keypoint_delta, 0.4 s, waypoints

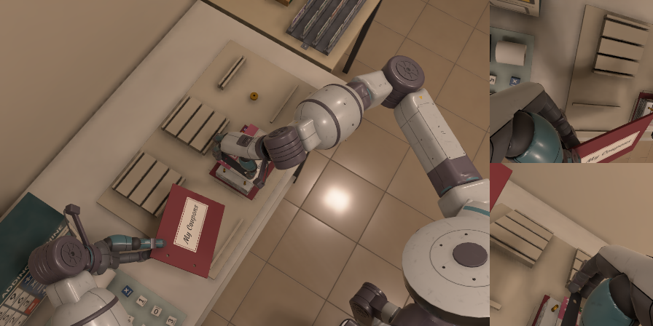R 84 1284 579, 1 100 1, -80 0 60, 83, tips 21 7 153, 30 108 155, 6 112 154. L -104 1170 314, 94 24 24, 26 -96 -6, 0, tips 20 -49 153, 29 -68 154, 6 -67 155. Base. Camera 1386, 8 91 41, 100 -9 0

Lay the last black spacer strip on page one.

R502508480493500512508501484t502525499i499484500m500492500 L500499500501502500500502500t499478491i500515494m500507496 B501500500
